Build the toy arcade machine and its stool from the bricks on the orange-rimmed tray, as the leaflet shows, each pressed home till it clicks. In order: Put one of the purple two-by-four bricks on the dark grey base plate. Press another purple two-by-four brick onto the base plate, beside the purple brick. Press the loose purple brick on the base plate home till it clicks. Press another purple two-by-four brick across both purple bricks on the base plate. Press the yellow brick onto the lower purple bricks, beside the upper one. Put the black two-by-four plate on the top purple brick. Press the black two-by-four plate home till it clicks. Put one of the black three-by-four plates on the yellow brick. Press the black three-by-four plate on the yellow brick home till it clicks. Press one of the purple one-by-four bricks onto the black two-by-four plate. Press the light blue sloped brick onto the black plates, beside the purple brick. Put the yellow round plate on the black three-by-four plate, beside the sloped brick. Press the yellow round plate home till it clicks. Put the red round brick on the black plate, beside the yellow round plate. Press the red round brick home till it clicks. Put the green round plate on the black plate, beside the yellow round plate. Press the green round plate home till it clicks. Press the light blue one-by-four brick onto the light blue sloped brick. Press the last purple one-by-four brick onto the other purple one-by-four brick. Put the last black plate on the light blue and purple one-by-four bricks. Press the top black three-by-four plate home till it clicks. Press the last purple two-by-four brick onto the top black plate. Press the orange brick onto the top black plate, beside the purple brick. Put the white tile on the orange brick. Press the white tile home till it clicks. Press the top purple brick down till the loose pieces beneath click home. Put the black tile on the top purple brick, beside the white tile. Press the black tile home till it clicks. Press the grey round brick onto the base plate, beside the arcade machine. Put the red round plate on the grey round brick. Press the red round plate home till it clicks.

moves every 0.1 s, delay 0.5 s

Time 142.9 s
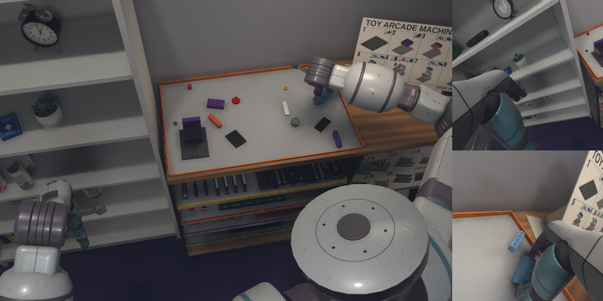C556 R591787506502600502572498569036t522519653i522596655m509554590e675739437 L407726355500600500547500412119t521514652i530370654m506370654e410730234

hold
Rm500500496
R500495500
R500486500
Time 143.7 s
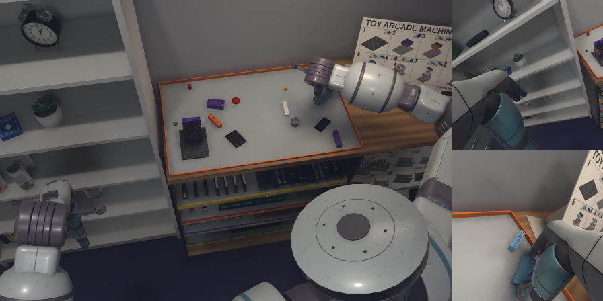C556 R591787506502600502572498569036t521519653i521596654m509555580e675739437 L407726355500600500547500412119t521514652i530370654m506370654e410730234

R467494487500480500500e494495503
R466495486500480500500e495496503
R466496486500480501500e494497503
R466495487500479501500
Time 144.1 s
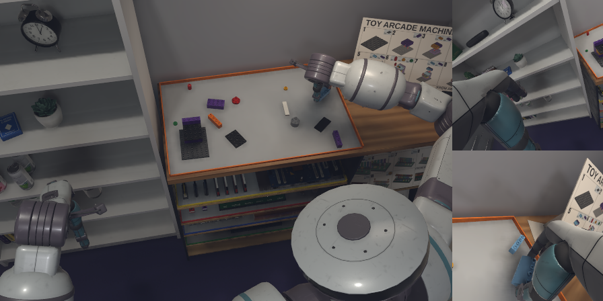C556 R586779504502600502563497577036t521519653i521596654m509556578e674737437 L408726355500600500547500412119t521514652i530370654m506370654e410730234

R466495487500479501500
R466497487499479501500
R465496487499480501500
R466496487500480501500e492498504
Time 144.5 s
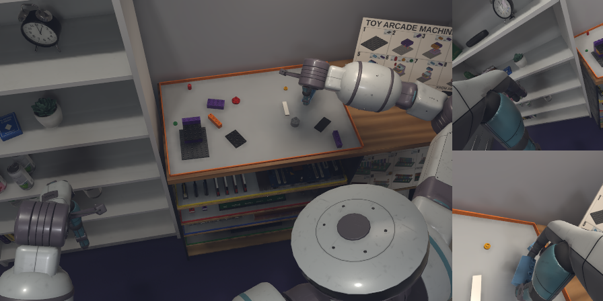C556 R572777499502600503539497592036t521519653i521596654m509556578e671735439 L407726355500600500547500412119t521514652i530370654m506370654e410730234

R466495486500480501500e492497504
R466495486500479501500e491497504
R466496487500479501500e488500505
R466497488500479501500e488500505
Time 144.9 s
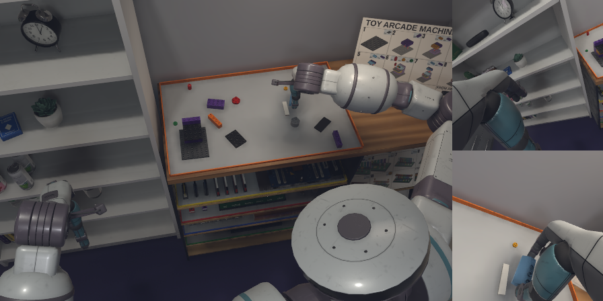C556 R558776494501600502512498599036t521519653i521596654m509556578e668735441 L408726355500600500547500412119t521514652i530370654m506370654e410730234

R466497487499480501500e489499505
R466495487499480501500
R467496487500480501500
R466496487500479501500
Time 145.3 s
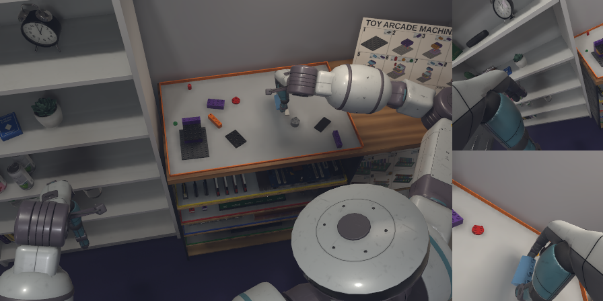C556 R544774489500600503483497598036t521519653i521596654m509556578e663734443 L407726355500600500547500412119t521514652i530370654m506370654e410730234

R466497487499479501500
R466496487499480501500e482499506
R466496487500480501500e481498506
R466495487500480501500e480498506
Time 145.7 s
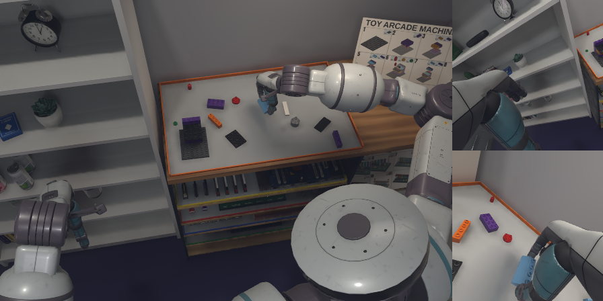C556 R530772484500600503456497590036t521519653i521596654m509556578e657734445 L407726355500600500547500412119t521514652i530370654m506370654e410730234

R466496487500479500500
R466496487499479500500
R466497487499480501500
R466496487499480501500
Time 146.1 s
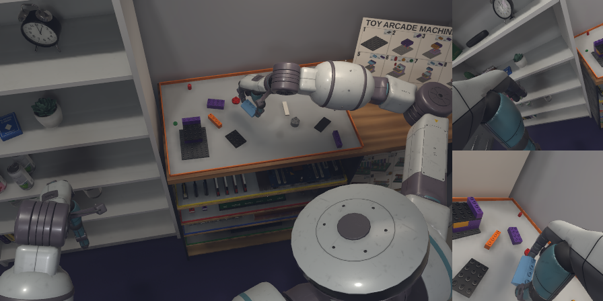C556 R517770478499600502432498574036t521519653i521596654m509556578e650733448 L407726355500600500547500412119t521514652i530370654m506370654e410730234

R466496487500480501500e472501505
R465496486500479501500e469501505
R466497487500480501500e469501504
R466497487500480500500
